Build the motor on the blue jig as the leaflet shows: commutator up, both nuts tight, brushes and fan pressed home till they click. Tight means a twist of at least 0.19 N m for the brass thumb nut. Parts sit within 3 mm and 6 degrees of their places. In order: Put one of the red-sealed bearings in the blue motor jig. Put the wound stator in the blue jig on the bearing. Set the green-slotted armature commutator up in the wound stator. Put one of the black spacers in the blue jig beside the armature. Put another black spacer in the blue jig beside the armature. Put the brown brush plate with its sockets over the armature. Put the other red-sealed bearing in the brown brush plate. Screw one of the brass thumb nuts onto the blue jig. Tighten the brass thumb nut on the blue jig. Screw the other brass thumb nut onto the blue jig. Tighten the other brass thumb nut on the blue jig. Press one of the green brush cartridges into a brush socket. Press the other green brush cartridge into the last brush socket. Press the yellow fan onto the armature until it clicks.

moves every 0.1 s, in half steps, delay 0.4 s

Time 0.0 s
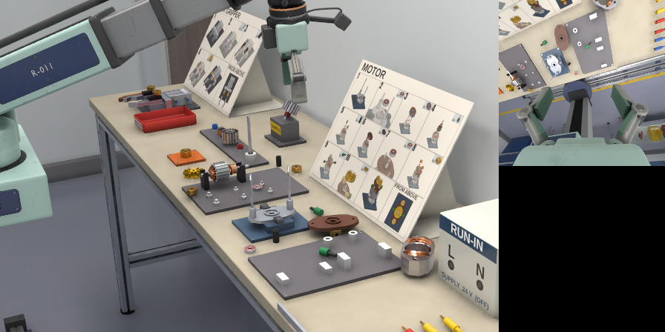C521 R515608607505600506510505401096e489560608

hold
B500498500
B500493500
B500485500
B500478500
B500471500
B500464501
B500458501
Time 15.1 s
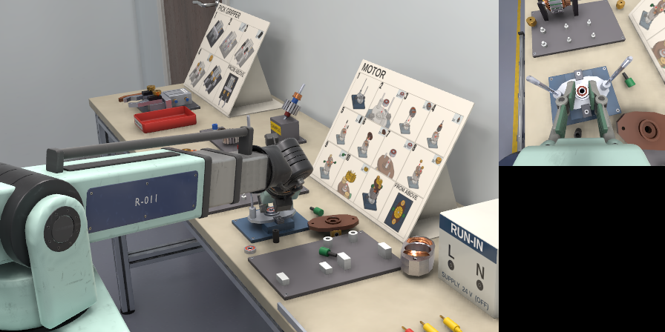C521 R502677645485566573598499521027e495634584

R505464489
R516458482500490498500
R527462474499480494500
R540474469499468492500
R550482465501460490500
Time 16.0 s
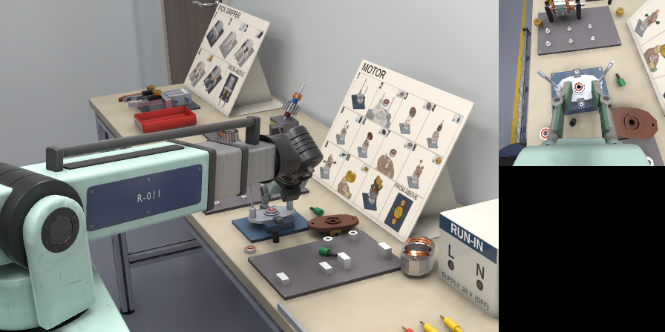C521 R505670641480567572596497529034e500628582

R544500468498452488500
R541500471498452488500
R541500471498452488500
R539500471500452486500
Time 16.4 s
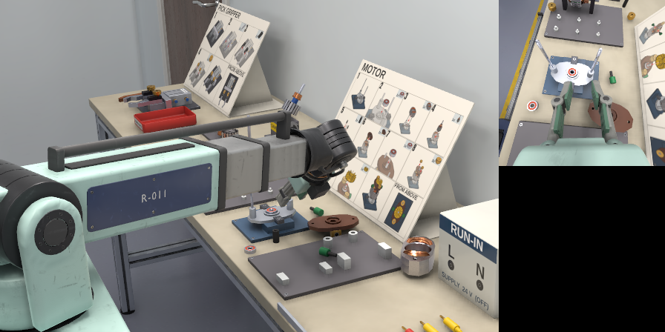C521 R513669636468569565585490552034e514626581

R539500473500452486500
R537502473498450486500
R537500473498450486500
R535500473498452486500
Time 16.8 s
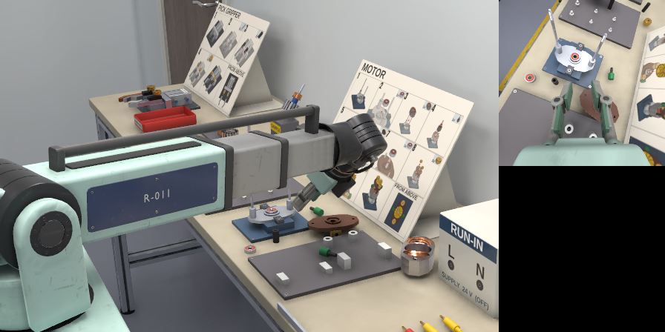C521 R520669631457572555567485573034e526625583

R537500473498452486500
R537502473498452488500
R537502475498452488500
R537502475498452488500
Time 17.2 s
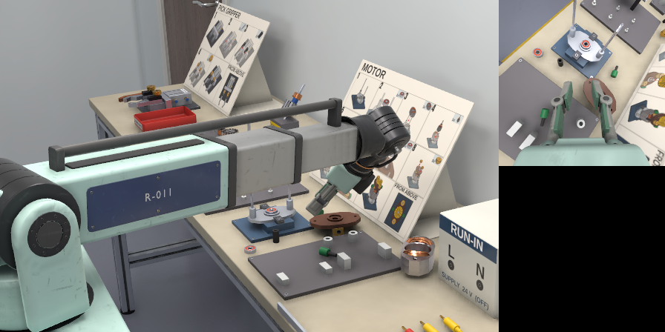C521 R526669626450575542544480588034e536623587

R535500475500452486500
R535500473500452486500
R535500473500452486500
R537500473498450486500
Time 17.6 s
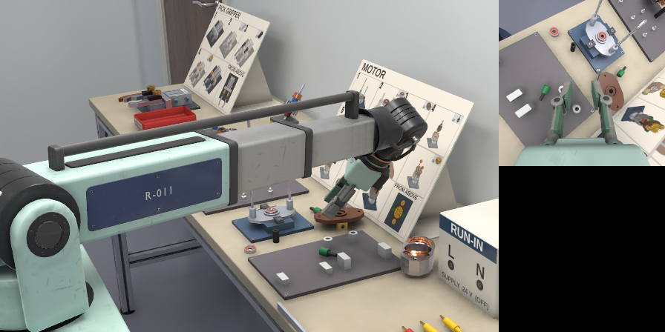C521 R532669622446579528518479596034e543622591

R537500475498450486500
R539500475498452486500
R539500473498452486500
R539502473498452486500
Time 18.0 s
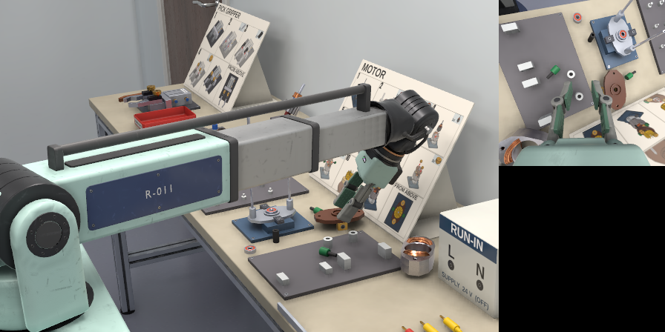C521 R537669618447583514490478597034e548620594

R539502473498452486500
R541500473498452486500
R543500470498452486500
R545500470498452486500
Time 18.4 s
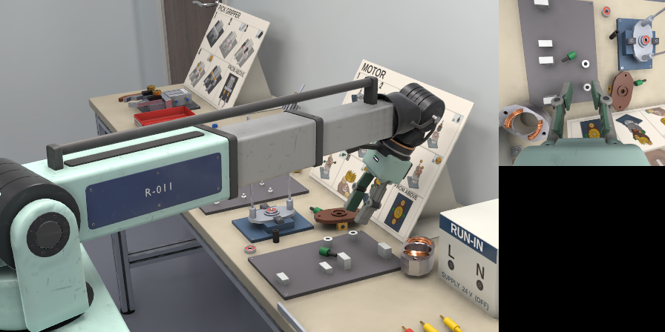C521 R544669614452587499463480591034e552618598

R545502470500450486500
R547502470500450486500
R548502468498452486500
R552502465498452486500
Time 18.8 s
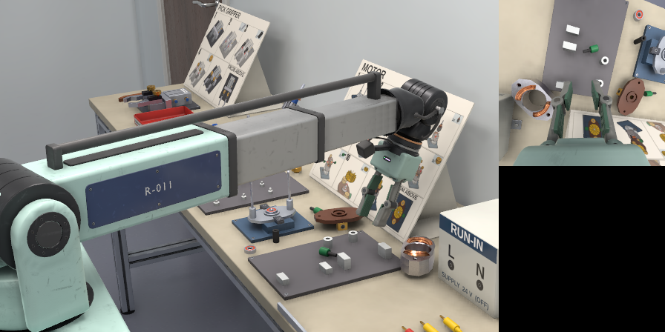C521 R550669609460591487439484578034e554616601

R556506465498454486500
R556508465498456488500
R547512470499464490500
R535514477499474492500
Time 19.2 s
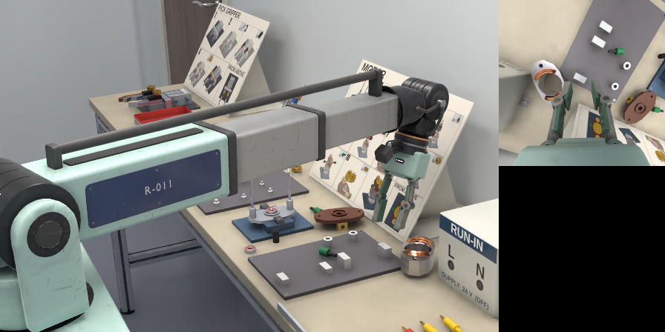C521 R557670604472593478420490558034e554616601

R521512487499484494500
R511508493
hold
hold
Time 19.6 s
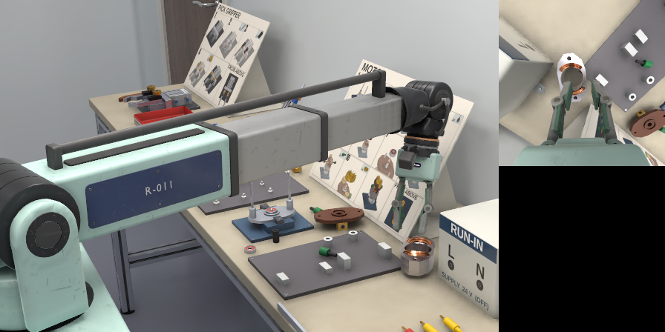C521 R566671599484595472407495538034e556616599

hold
hold
hold
R500500500500500500531
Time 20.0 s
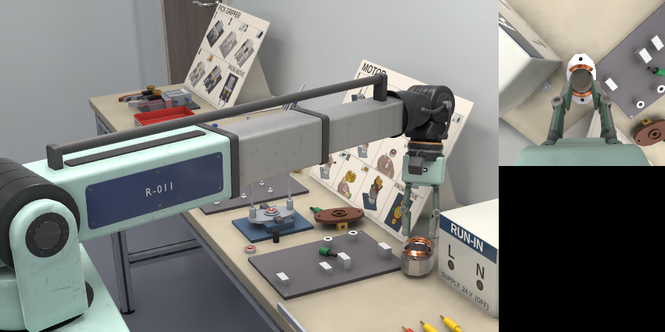C521 R569672597488595471405498531034e556617598

hold
hold
hold
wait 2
R498510498502500500500
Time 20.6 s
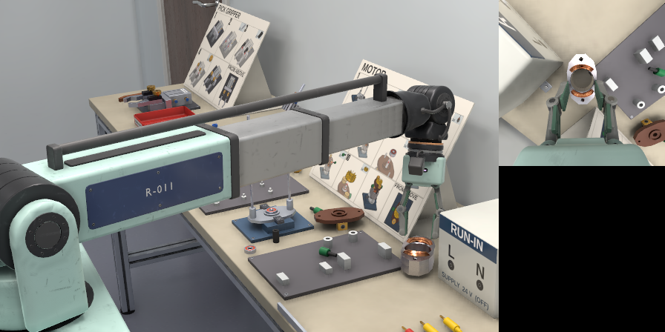C521 R569673597488595471405498531056e556617598

R497526494
R495540489
R494544487
R494542487502500500500
R497534490
